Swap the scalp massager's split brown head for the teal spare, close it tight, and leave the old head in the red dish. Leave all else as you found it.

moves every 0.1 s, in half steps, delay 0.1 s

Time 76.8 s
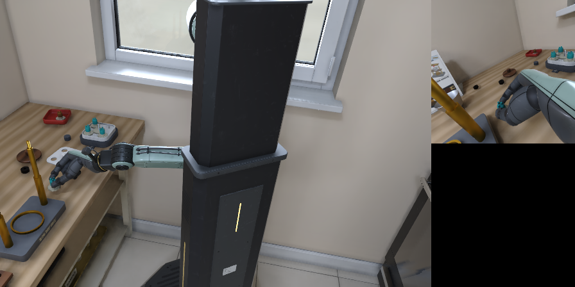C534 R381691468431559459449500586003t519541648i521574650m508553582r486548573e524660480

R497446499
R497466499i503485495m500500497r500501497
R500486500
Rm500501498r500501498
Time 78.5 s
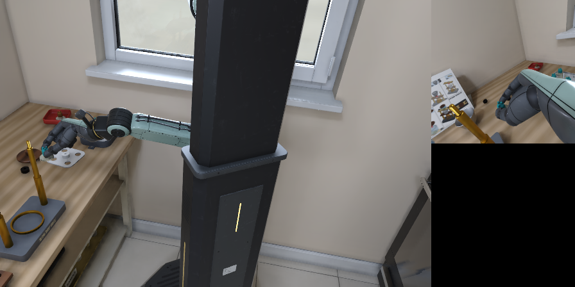C534 R381663468431559459449500586004t519541648i522574650m508554576r486552568e523645480

R500466500t503514495e500460500
R500476500e502462499
hold
hold
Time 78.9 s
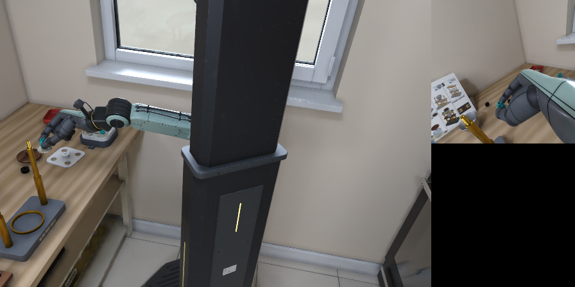C534 R381656468431559458448500586004t520541648i522573650m508554576r486552568e523636480

hold
hold
hold
R495500510
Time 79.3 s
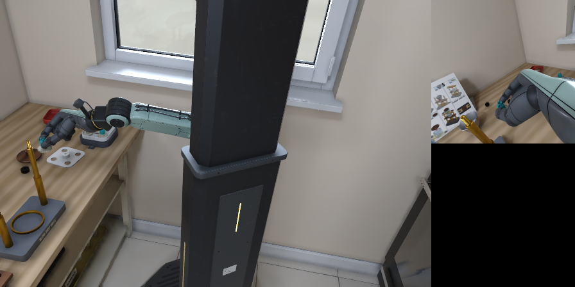C534 R381656468431559458449500586004t520540648i522573650m508554576r486552568e523635480

R484504524500502500500
R472512546500504500500
R465518569500506500500
R465520591500508500500
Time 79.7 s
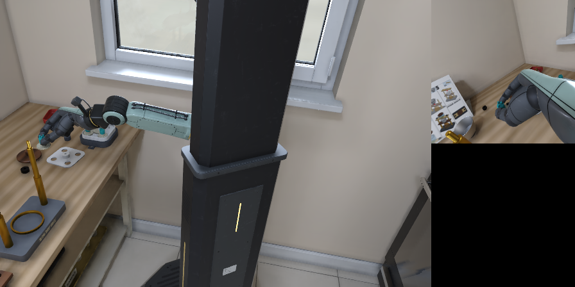C534 R377658476430559460450500587004t520540648i522573650m508554576r486552568e521636477

R470524606500510500500
R482526615500512500500
R498526617502512499500
R511526616502512499500
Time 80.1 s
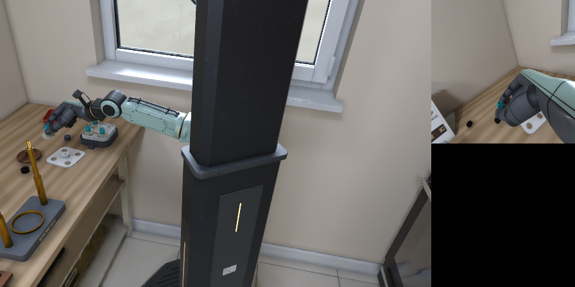C534 R372664503427559465457500590004t520540648i522573650m508554576r486552568e512637473

R521526617502512499500
R530526616502512499500
R539528610500512500500
R546530608500512500500
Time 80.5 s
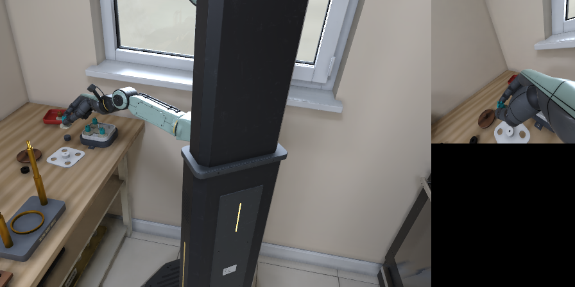C534 R377669525425559469463501593004t520540648i522573650m508554576r486552568e508638472

R553528604502512499500
R561530601502512499500
R568530597502512499500
R569530591502512499500t503515496i501485495
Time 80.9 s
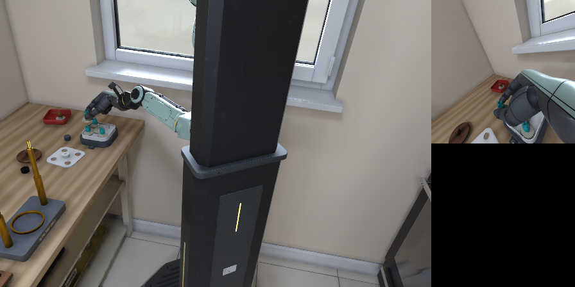C534 R392676551422558476471500596004t520540648i522573650m508554576r486552568e504638472

R567532583502512499500
R545542557
R523552528501504497500
R508546509
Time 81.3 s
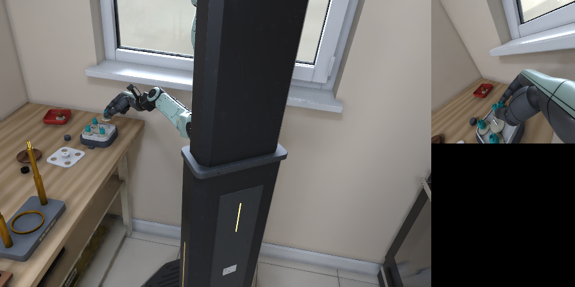C534 R402685564421559481476500597004t521540649i521573650m508554576r486552568e501638475

R503532501
R502516499
R500504500
hold
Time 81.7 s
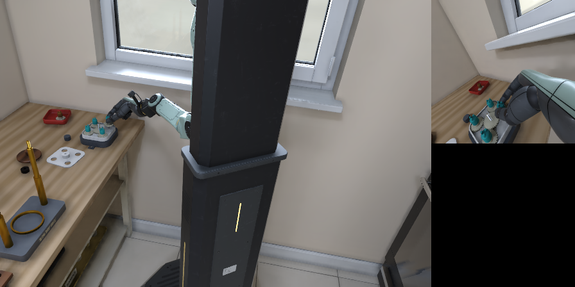C534 R402690564421559481477500597004t521540649i521573650m508554576r486552568e501638476

hold
hold
R502502499
R502504499
R503508501
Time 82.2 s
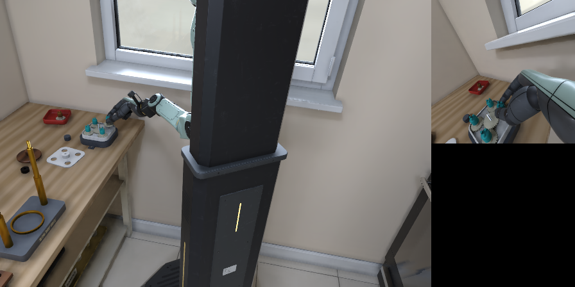C534 R402690564422559481477500597004t521540649i521573650m508554576r486552568e501638476

R501510502t500515496
R500510500
R500510500
R500510500
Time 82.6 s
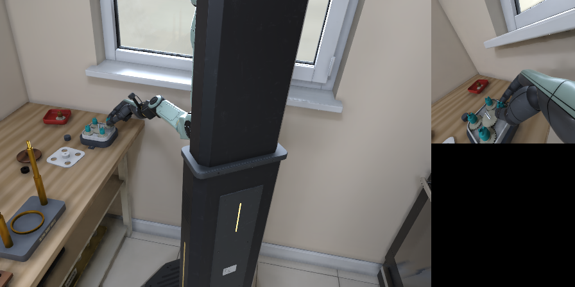C534 R402692564422559481477500597004t520540649i521573650m508554576r486552568e500638476

R500510500
R500510500
R500508500
R500504500
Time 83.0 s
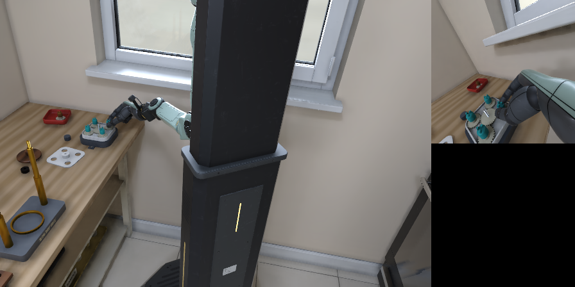C534 R402694564422559481477500597004t520540649i521573650m508554576r486552568e500638477

R500502500
hold
hold
R500502500498502501500t500508498i501493498
Rt499500500i500499500
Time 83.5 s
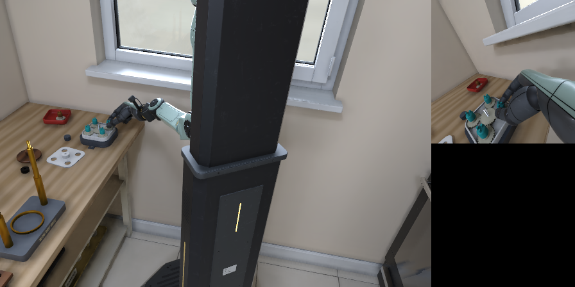C534 R402694564421559481477500597004t520540649i521573650m508554576r486552568e500638477

Rt500499500i500501500
R500502500502498499500
Rt500499500i500501500
R500498500500500500500i500501500
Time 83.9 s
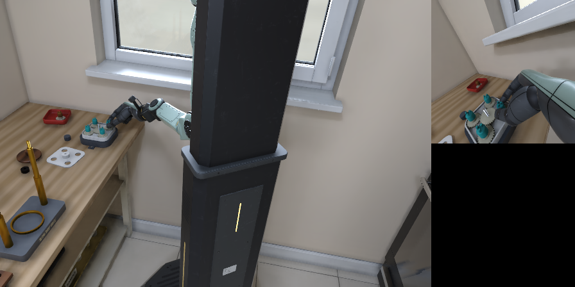C534 R402695564421559481477500597007t520538649i521575650m508554576r486552568e500638477

R500486500t500495500i499505500m500500501r500500501
R500472500t500494500m500500502r500498505
R499456498t499496499m500499508r500499506
R496448493501502497500i500501500m500499505r500499506
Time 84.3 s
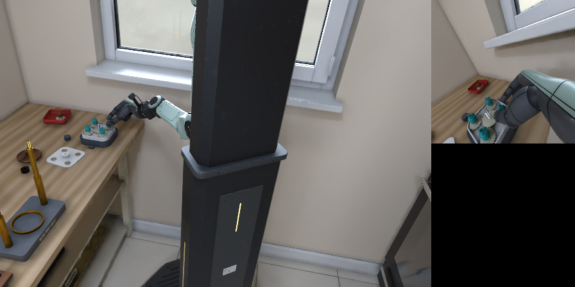C534 R402690564421559481477500597014t520533649i520580650m508554578r486551571e501638476

R488462484499504491500i500499500m499499508r500499506
R480482475499506484500m499500506r500498505
R476492470500508481500m500500506r500498504
R476492470499508484500
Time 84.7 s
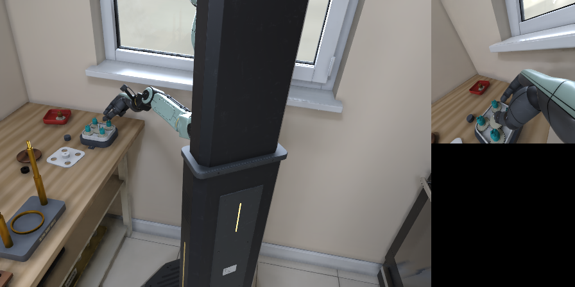C534 R399684560426566484481502598014t519533648i520580650m508552587r486549578e503638473

R476492470499508484500
R474496467499508479500
R471496461500510477500
R468496461501510476500
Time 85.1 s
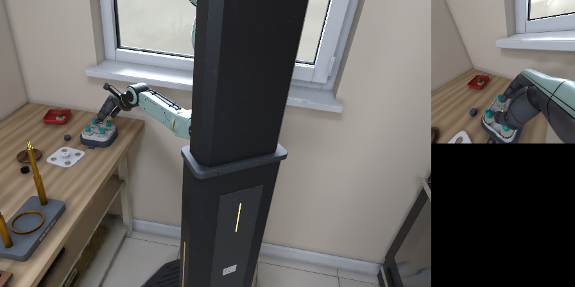C534 R394683553436576489488505599014t519533648i520579650m508552589r486548580e503638473

R469498463501510476500
R467498459500512474500
R458498448500514469500
R451498441499516465500
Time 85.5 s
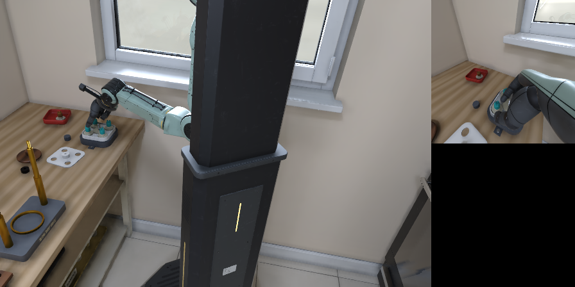C534 R388683544451587495499505600014t519533648i520579650m508552589r486548580e498638477

R449498438499516461500
R447498439499516461500
R447500439499516461500
R453506440498516463500
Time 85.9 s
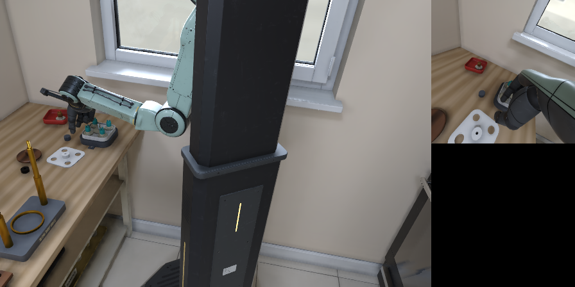C534 R377683531476597500514503599014t519533648i520579650m508552589r486548580e478635482

R462522451497514469500
R468536461497510473500
R480536475498506482500
R491530489497502492500
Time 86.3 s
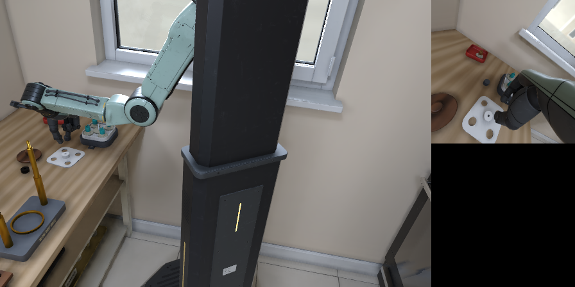C534 R370688521498600501524499597014t519533648i520579650m508552589r486548580e455627481

R498520497
R502508499
R500502500
hold
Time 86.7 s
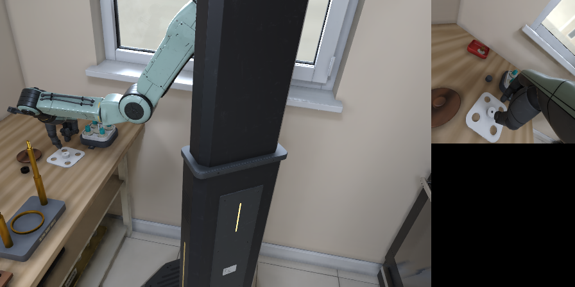C534 R370692520500600500525500597014t519533648i520579650m508552589r486548580e451625481

hold
hold
R503502501t500499500i500501500
R503512501500504500500t500496500i499504500
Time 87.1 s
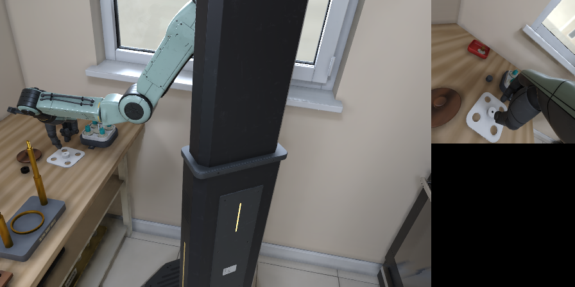C534 R370692520500600500525500597014t519532648i520579650m508552589r486548580e451625481

R500528500500506500500
R500542500500506500500
R500546500500506500500
R500540500i500501500
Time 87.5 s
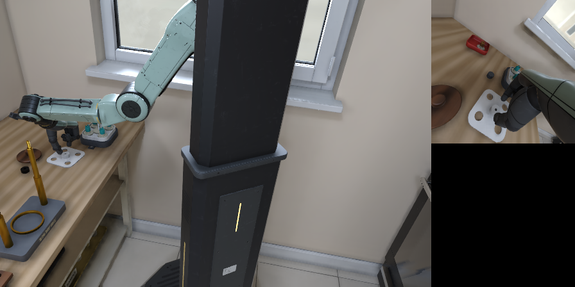C534 R370701520500600500529500596020t519529648i520583650m508552589r486548580e448623481

R500530500
R500516500
hold
hold
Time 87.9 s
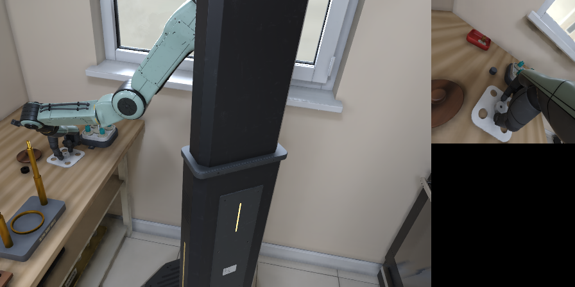C534 R370705520500600500530500595020t519529648i520584650m508552589r486548580e446622481

R499500498t500501501i500498500
R498500497500502500500t500504500i500495500
Rt500505500i500495500
R502500499500498500500t500505500i500494500
Rt500504500i501494500
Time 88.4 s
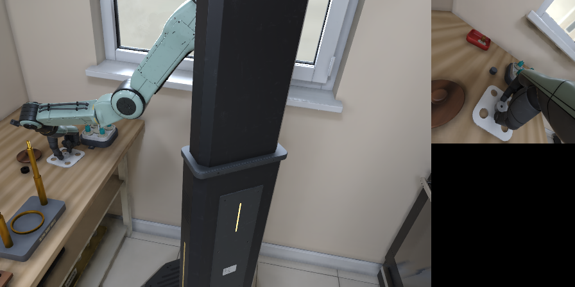C534 R369705520500600500530500595013t519533649i520579650m508552589r486548580e446622481

Rt500499500i500498500
Rt501507498i501492498m500500499r500500499
R500500500t501515496i502485495m500499496r500500496
R500490500t502521494i503481493
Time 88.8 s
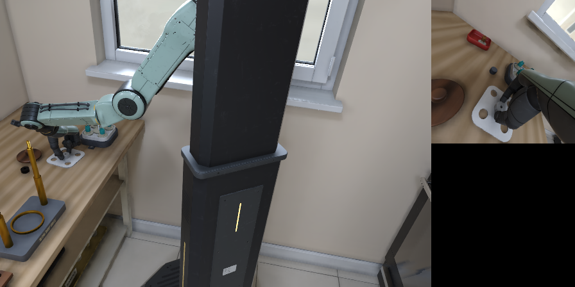C534 R370705520500600500529500596012t519534648i521576650m508552589r486548579e446622481

R500472500m500500496r500500496
R500448500t502521494i503482494m500500496r500500497
R502428503m500500496r500500497
R512420523500498500500m500500496r500501497
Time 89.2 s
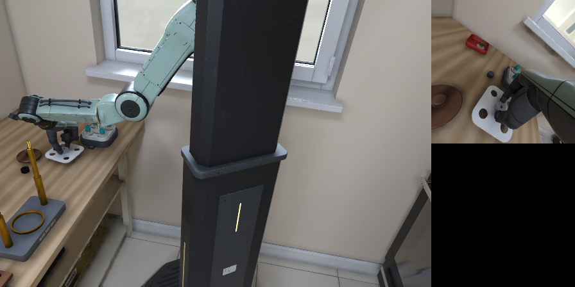C534 R370694520500600500529500596010t519534648i521575650m508552582r486548573e450624481

R528422549500496500500
R543450577500492500500m500500496r500501497
R555484595501490497500
R559500602501490497500m500501497r500501497
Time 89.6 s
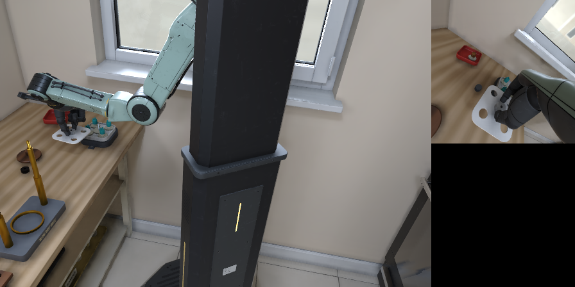C534 R378683535500600500524500597010t519535648i521575650m509552578r486549570e459629485

R557500599500490500500
R551500589503490501500
R541500573503492501500m500501499r500502499
R527506547
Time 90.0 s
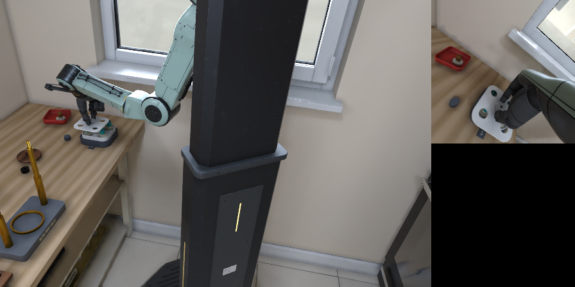C534 R390683554500600499517501599011t519535648i521575650m509553576r486551568e468632490

R515510524502498499500
R505510508502498499500
R501504502
hold
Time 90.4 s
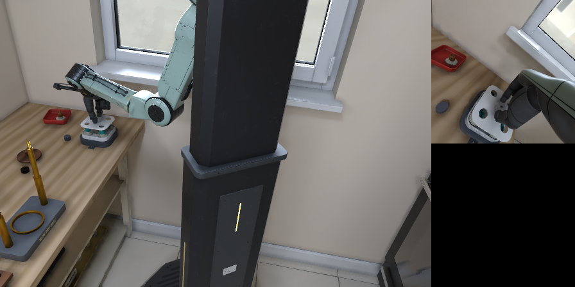C534 R392685557500600500516500599011t519535648i521575650m509554575r486552567e469632491

hold
R500500500
R498502501
R498504501500498500500
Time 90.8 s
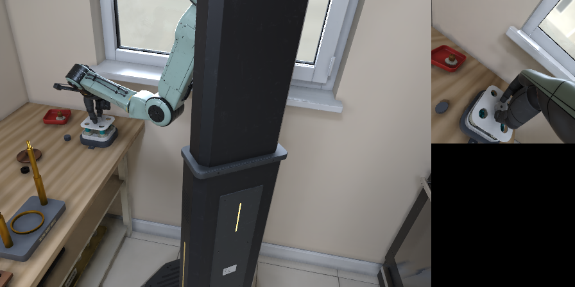C534 R392685557500600500516500599011t519535648i521575650m509554575r486552567e469632490

R500506500
R503508501
R501510502
R500510500
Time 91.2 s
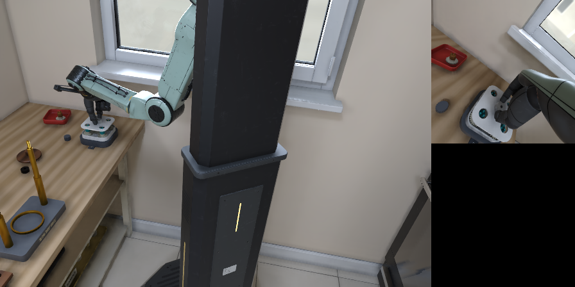C534 R392687557500600500515500599011t519535648i521575650m509554575r486552567e469632490

R500510500
R500510500
R500510500
R500508500
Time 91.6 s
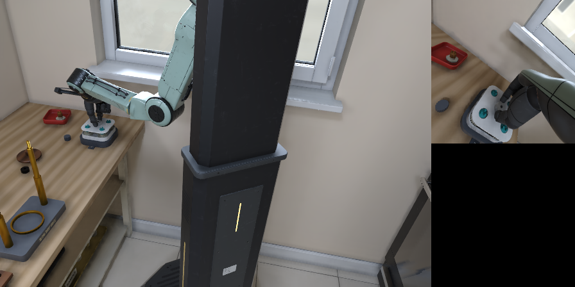C534 R392690558500600500515500599011t519535648i521575650m509554575r486552567e469632491

R500508500
R500510500
R500510500
R500510500
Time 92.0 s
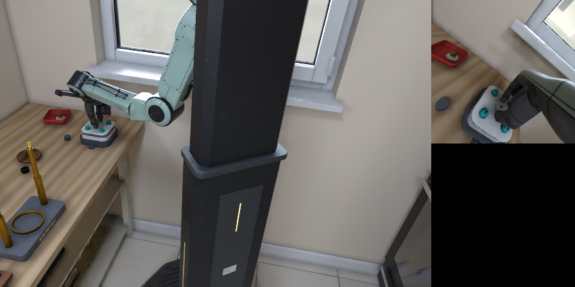C534 R391692558500600500515500599011t519535648i521575650m509554575r486552567e469632491

R500510500
R500510500
R500508500
R500508500
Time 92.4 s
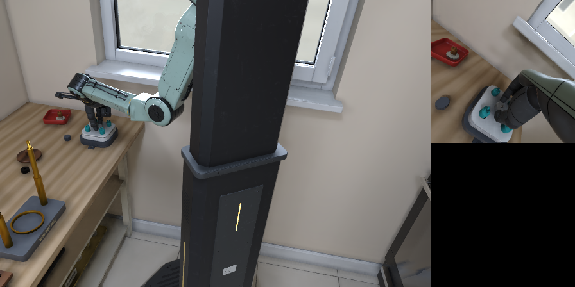C534 R391694558500600500515500599011t519535648i521575650m509554575r486552567e469632491

hold
hold
R502502499t502516496i502486496
R502502499500502500500t501505499i501495499
Rt500499500i500500499
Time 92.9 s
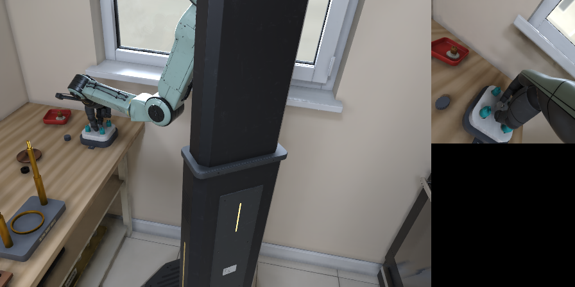C534 R391695558500600500515500599011t519535648i521576650m509554575r486552567e469632491

R500502500500498500500i500500499
Rt500499500i500500499
R500498500t500499500i500501500
R500488500t500497500i500502501
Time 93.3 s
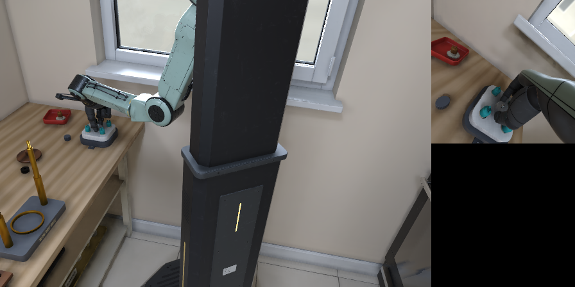C534 R392695557500600500514500599015t519532649i521578649m509554575r486552567e469632491

R500476500t500496500i499504501
R500458500t500497500m500499502r500499502
R500446500t500499500m500499507r500498506
R500454500i500502500m500498509r500499506
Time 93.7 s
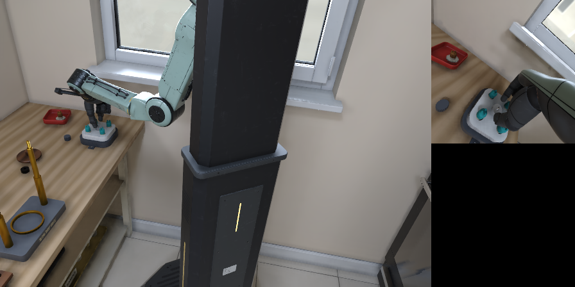C534 R392686557500600500514500599019t519529649i520582650m509553578r486551570e470632490

R500470500m500498506r500499507
R500486500m499499504r500499506
Rm499500503r500498505
R500500500
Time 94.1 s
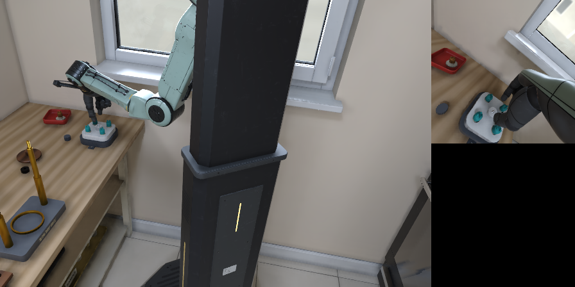C534 R392682557500600500514500599019t519529649i520583650m508551585r486549577e469632490

Rm500501503
Rr500500501
Rm500501502
hold
Rt500496501i500506501m500501506
Rt500483502i500520502m499507527
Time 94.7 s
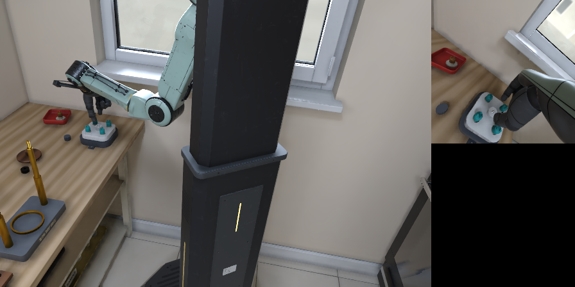C534 R391682557500600500514500599022t519528649i520585651m508552590r486548580e469632491

Rt500469501i507532501m497534551
Rt500466498i507528499m497556549
Rt501476496i508520496m501561528
Rt501488497i505509497m504539507
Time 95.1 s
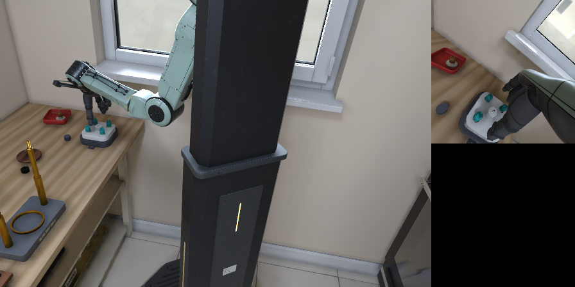C534 R392682557500600500514500599103t519491648i527619651m505607649r486548580e469632491

Rm503519500
hold
hold
R492500498500494500500t499509501i501501499m500495500
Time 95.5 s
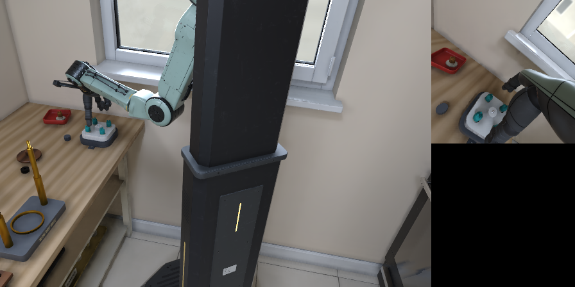C534 R392682557500600500514500599115t520487647i530620651m508626649r486548580e469632491

R479500497500484500500t499512501i501497499m500491500
R461500494500472500500t500513501i500495499m500489501
R446500489500458500500t500511501i500493499m500490501
R432500486500448500500t500511500i500493499m500490500
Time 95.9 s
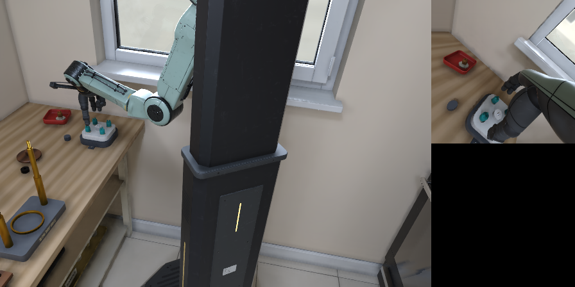C534 R385682556500600500498500600095t520500648i530614650m508615650r486548580e468632491

R424500484501442502500t500511500i500491500m500489500
R421502483499440503500t500511500i500490500m500489500
R427512485498442501500t500511500i500490500m500489500
R439532489499454503500t500510500i500490500m500490500
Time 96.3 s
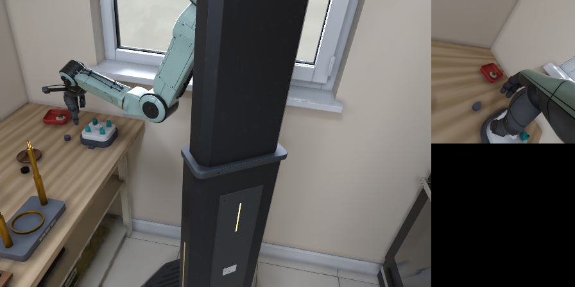C534 R367684553502600500451501587064t519516649i531601650m508599650r486548580e463629493

R457552492499466503500t500509500i500490500m500490500
R478546495499482503500t500508500i500489500m500490500
R494530499t500508500i500489500m500489500
R500516500t500503500i500494500m500495500
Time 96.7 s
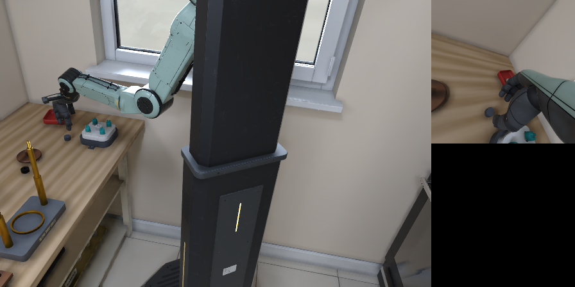C534 R360693551501600500438501578040t519527649i531587650m508586650r486548580e460628495

R500506500501500502500t500502500i500495500m500495500
Rt500503500i500496500
Rt500504499i500496499m500497499r500500499
Rt500501500i500499500m500499500r501500500
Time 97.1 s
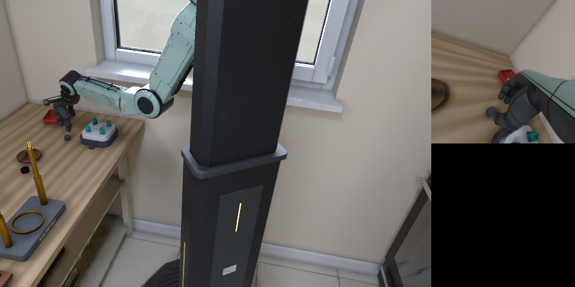C534 R360694552500600500437500578032t519530649i531581650m508581650r486548580e460628495

Rt500501500i500499500m500499500
R502502499t501507499i500496499m500496499r500500498
R501512497t500501500i501500500m500501500r499500500
R500526496i500502500m500502500
R498538497r500500501
